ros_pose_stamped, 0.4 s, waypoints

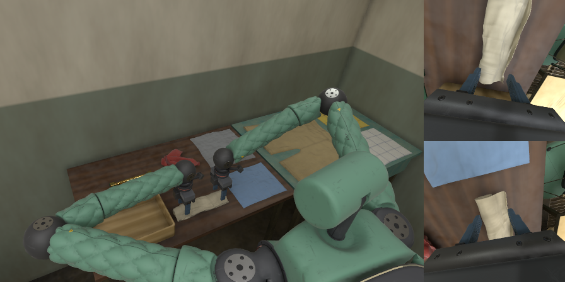R 601 64 56, 0 0 -100, -99 -15 0, 58. L 572 238 56, -1 0 -100, -99 -14 1, 58. Camera -224 486 1073, 72 -32 -62, -35 -93 7
right_pose: {position: {x: 0.6011, y: 0.0637, z: 0.0559}, orientation: {x: -0.759, y: 0.651, z: -0.001, w: 0.002}}
right_gripper: {position: 0.0584}
left_pose: {position: {x: 0.5716, y: 0.2383, z: 0.0556}, orientation: {x: 0.756, y: -0.655, z: -0.004, w: 0.002}}
left_gripper: {position: 0.0578}

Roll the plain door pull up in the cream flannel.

right_pose: {position: {x: 0.6117, y: 0.0650, z: 0.0325}, orientation: {x: -0.758, y: 0.652, z: 0.000, w: 0.002}}
left_pose: {position: {x: 0.5813, y: 0.2395, z: 0.0323}, orientation: {x: 0.756, y: -0.654, z: -0.004, w: -0.001}}
